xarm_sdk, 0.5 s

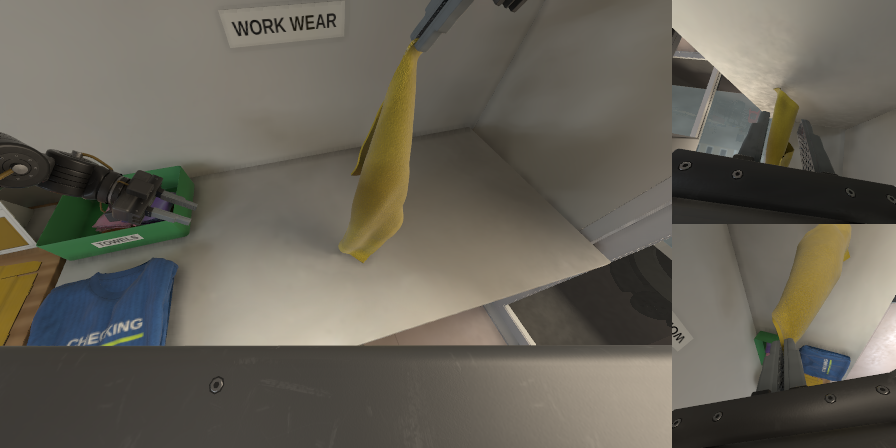R 487 -116 564, 25 43 -87, -81 -40 -44, 3. L 450 360 232, 0 -79 -61, 100 0 0, 34. Base. Head 0 56. Camera 121 0 669, 56 0 -83, 0 -100 0
right.set_servo_cartesian([487.1, -115.5, 564.4, -153.3, 14.3, -56.5])
right.set_gripper_position(25)
left.set_servo_cartesian([449.7, 360.2, 231.6, 179.8, 52.2, 89.8])
left.set_gripper_position(265)
base.move(0.0, 0.0, 0.0)
head.move(-0.1, 56.0)

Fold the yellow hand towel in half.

right.set_servo_cartesian([487.0, -115.5, 564.6, -153.3, 14.4, -56.5])
right.set_gripper_position(43)
left.set_servo_cartesian([449.7, 360.1, 231.6, 179.8, 52.2, 89.8])
